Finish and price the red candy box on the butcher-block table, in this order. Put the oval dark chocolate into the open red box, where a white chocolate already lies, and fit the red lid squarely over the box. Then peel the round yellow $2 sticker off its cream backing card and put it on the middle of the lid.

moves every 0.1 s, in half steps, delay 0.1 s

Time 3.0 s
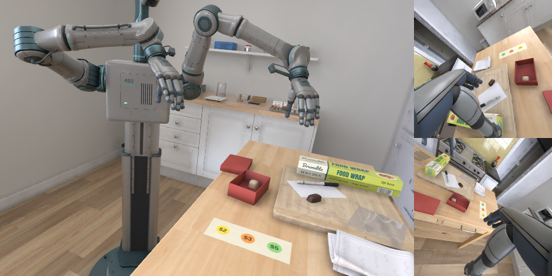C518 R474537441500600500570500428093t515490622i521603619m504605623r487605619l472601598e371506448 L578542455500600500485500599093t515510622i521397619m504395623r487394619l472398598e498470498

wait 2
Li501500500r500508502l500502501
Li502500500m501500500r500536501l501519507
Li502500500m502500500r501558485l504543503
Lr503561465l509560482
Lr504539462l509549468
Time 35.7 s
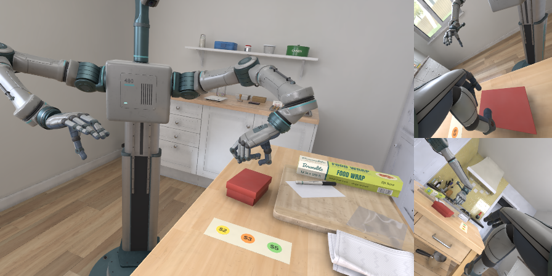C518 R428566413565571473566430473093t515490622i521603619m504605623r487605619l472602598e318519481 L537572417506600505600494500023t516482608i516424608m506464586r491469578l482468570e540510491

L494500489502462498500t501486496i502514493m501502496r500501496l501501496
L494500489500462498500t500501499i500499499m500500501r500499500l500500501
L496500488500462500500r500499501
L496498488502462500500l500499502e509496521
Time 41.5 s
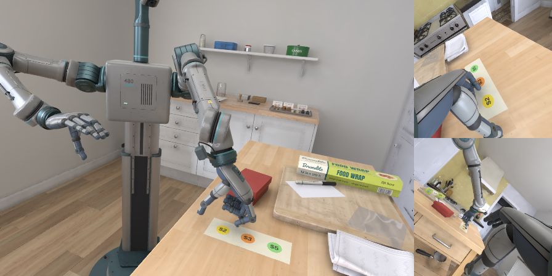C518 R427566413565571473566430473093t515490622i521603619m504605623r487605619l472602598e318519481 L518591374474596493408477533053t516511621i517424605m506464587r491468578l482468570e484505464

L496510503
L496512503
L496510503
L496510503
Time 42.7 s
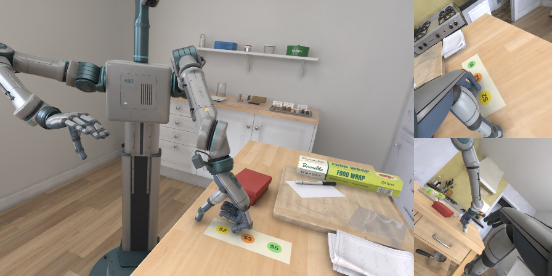C518 R427566413565571473566430473093t515490622i521603619m504605623r487605619l472602598e317519481 L517596375474596493408478533053t516511621i517424605m506464587r491468578l482468570e483507463

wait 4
L500502500
L500504500
L498504502
L496504503
L494504503500500502500
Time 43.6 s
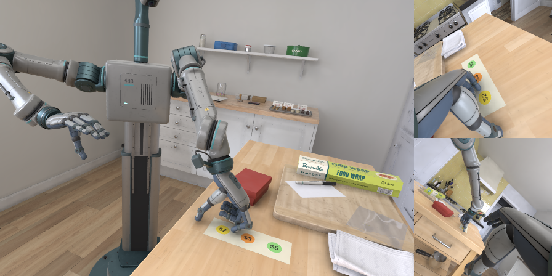C518 R427566413565571473566430473093t515490622i521603619m504605623r487605619l472602598e318519481 L517596375474596493408478533052t516511621i517424605m506464587r491468578l482468570e483507463

L492504503
L490504503
L486506504
L484504504
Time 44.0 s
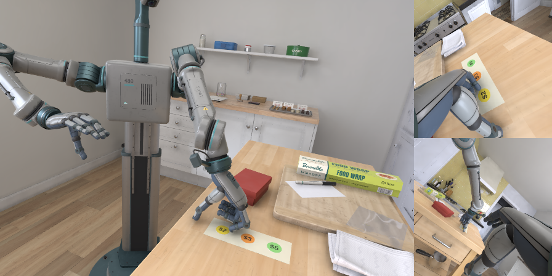C518 R427566413565571473566430473093t515490622i521603619m504605623r487605619l472602598e317519481 L515596376473596492409477533053t516511621i517424604m506464587r491468578l482468570e483506463

L483504507
L483504507
L485504506500500502500
L485504506
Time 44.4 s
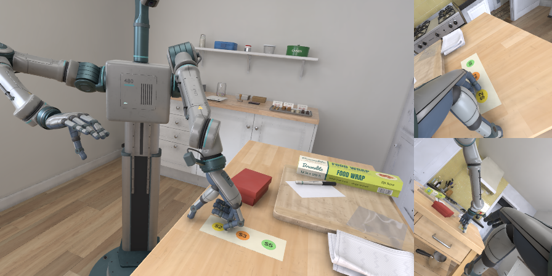C518 R427566413565571473566430473093t515490622i521603619m504605623r487605619l472602598e317520481 L512597377473596492409477533052t516511621i517424604m506464587r491468578l482468570e480504464

L482504505
L482504505502500502500
L483504507
L483504507
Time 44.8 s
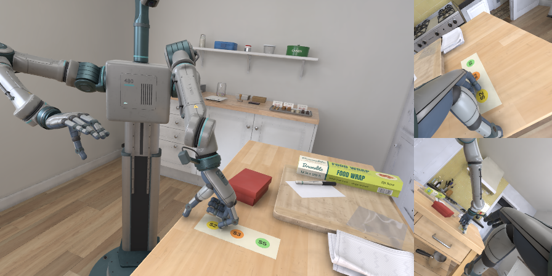C518 R427566413565571473566430473093t515490622i521603619m504605623r487605619l472602598e318519481 L509596378473596493409477533052t516511621i517424604m506464587r491468578l482468570e478503465

L483506507500502502500
L483506507
L483504507502500502500
L485504506
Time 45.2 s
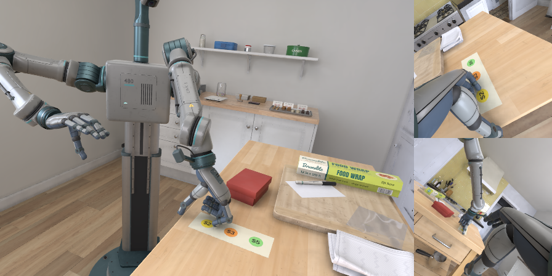C518 R427566414565571473566429473093t515490622i521603619m504605623r487605619l472602598e318519481 L505596380472596493409476534052t516511621i517425604m506464587r491468578l482468570e476502466

L485506506
L483506507500500502500
L483506507
L483504507
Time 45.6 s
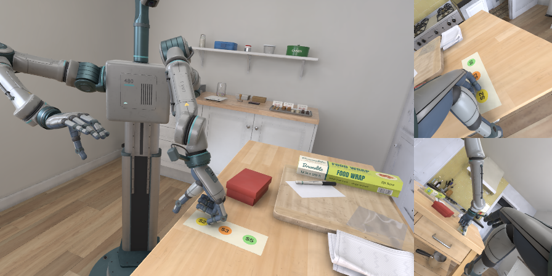C518 R427566413565571473566430473093t515490622i521603619m504605623r487605619l472602598e318519481 L503596381472596493409476533052t516511621i517425604m506464587r491468578l482468570e474501466

L482504505
L483506507
L485506506502502502500
L488506504
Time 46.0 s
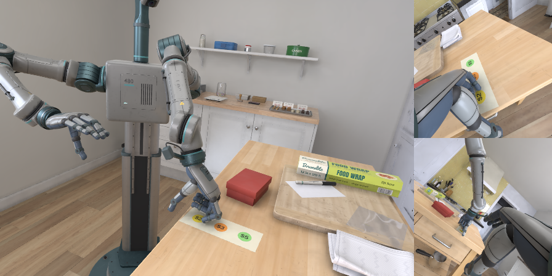C518 R427566413565571473566430473093t515490622i521603619m504605623r487605619l472602598e318519481 L499596382472596493409476533052t516511621i517425604m506464587r491468578l482468570e471500467

hold
hold
hold
L500506502500500502500
L507506503
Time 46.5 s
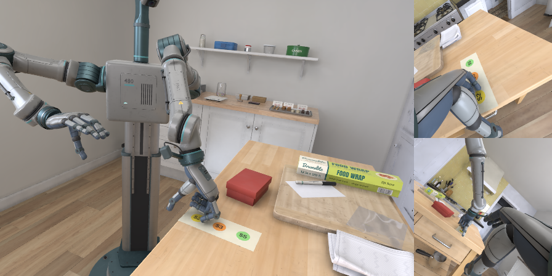C518 R428566413565571473566430473093t515490622i521603619m504605623r487605619l472602598e318519481 L498596383472596493409475534053t516511621i517424604m506464587r491468578l482468570e471499467

L511506506
L512504512
L510504515
L503504510
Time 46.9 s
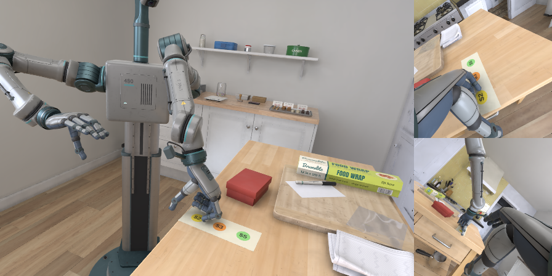C518 R427566413565571473566429473093t515490622i521603619m504605623r487605619l472602598e317520481 L500597383471595493409475534051t516511621i517426604m506464587r491468578l482468570e472498468

L497504505
L492506503
L492506503
L492504503
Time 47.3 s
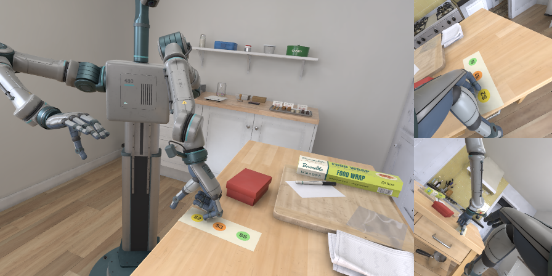C518 R427566413565571473566430473093t515490622i521603619m504605623r487605619l472602598e318519481 L500596385471595493409475534052t516511621i517425604m506464587r491468578l482468570e472497468

L492504503
L492506503
L492506503
L494506503
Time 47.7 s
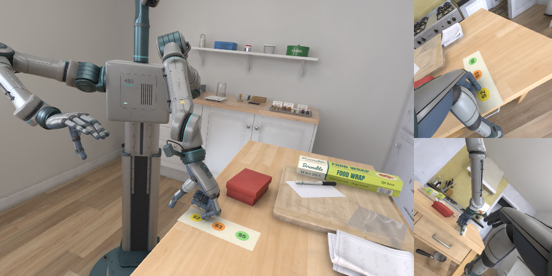C518 R427566413565571473566430473093t515490622i521603619m504605623r487605619l472602598e318519481 L499596386471596493409475534052t516511621i517424604m506464587r491468578l482468570e471497469

hold
hold
L498508500
L498514500
L498518500
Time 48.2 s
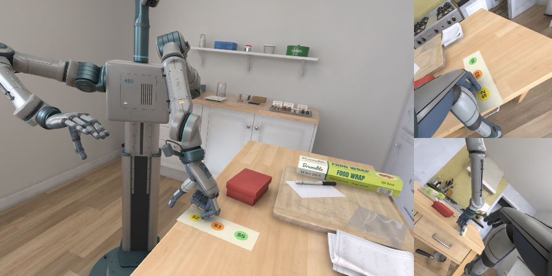C518 R427566414565571473566429473093t515490622i521603619m504605623r487605619l472602598e318519481 L499597386471596493409475534052t516511621i517425604m506464587r491468578l482468570e470497469

L496518501
L496520501
L494522503
L494522503
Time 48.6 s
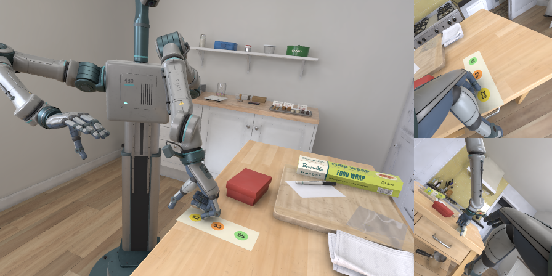C518 R427566414565571473566429473093t515490622i521603619m504605623r487605619l472602598e318519481 L499597386472596492409476534051t516511621i517427602m506464587r491468578l482468570e470498469

L492522503
L490524503
L488524504
L487526506
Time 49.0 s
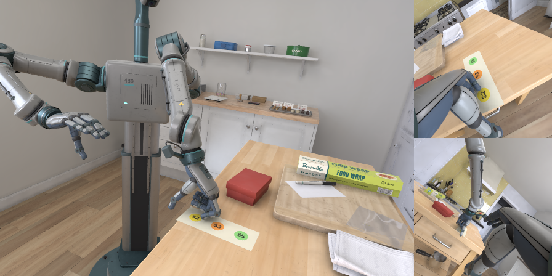C518 R427566414565571473566429473093t515490622i521603619m504605623r487605619l472602598e317520481 L499597386472596492409477534051t516511621i517427601m506464587r491468578l482468570e470498469

L485526506
L485528506
L485528506
L483528507
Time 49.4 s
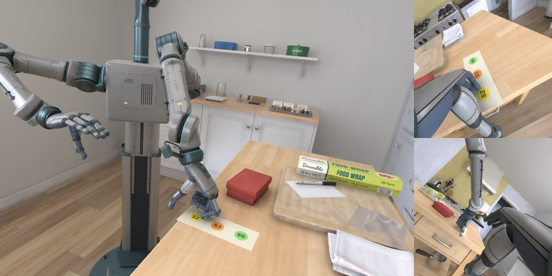C518 R427566414565571473566429473093t515490622i521603619m504605623r487605619l472602598e317520481 L499597386473596491409477534052t516511621i517425601m506464587r491468578l482468570e469498469

L483528507
L483528509
hold
hold
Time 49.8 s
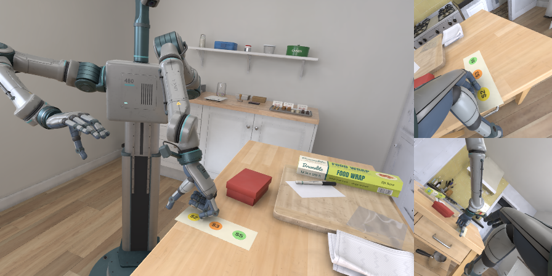C518 R428566414565571473566430473093t515490622i521603619m504605623r487605619l472602598e318520481 L498597386473596492409477534052t516511621i518425601m506464587r491468578l482468570e468498469

L492524503
hold
L492526503
L492530503
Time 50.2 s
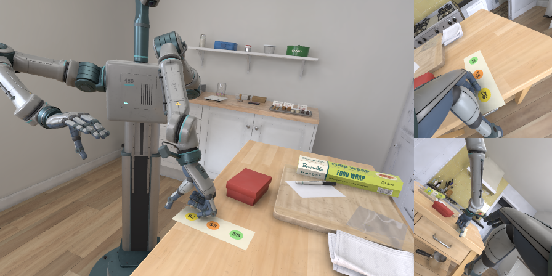C518 R428566414565571473566429473093t515490622i521603619m504605623r487605619l472602598e318519481 L497598387472596492409477534050t516511621i518429600m506464587r491468578l482468570e468498469

L492532503
L490532503
L490534503
hold
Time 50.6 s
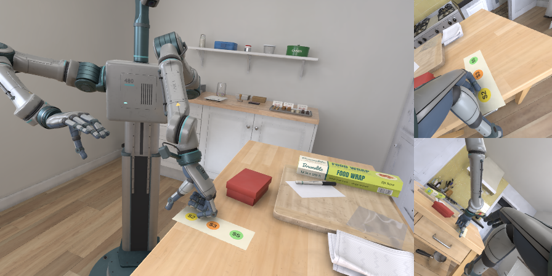C518 R427566414565571473566429473093t515490622i521603619m504605623r487605619l472602598e318519481 L497598386473596491409477534050t516511621i518430599m506464587r491468578l482468570e468498469

L488534504
hold
L487536506
L485536506
L485536506
L485538506
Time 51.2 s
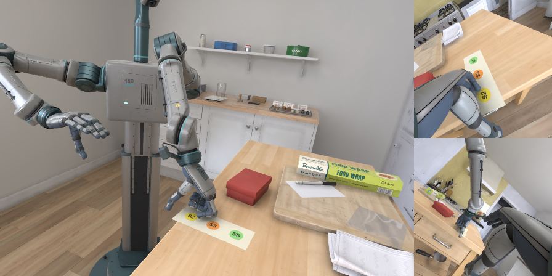C518 R427566414565571473566429473093t515490622i521603619m504605623r487605619l472602598e317520481 L497599386473596491409477534050t516512621i518430598m506464587r491468578l482468570e468498469

L483538507
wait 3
Le511510492
L483538507
L481538507
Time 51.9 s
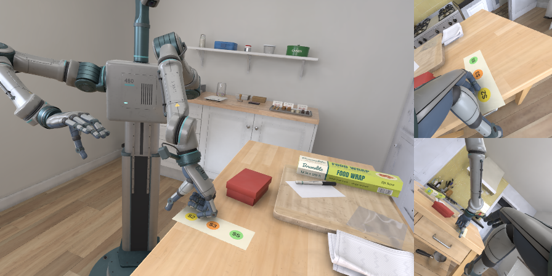C518 R427566414565571473566429473093t515490622i521603619m504605623r487605619l472602598e317520481 L497599386473596491409478534050t516511621i518429598m506464587r491468578l482468570e468498469

L479538509
hold
L479540509
hold
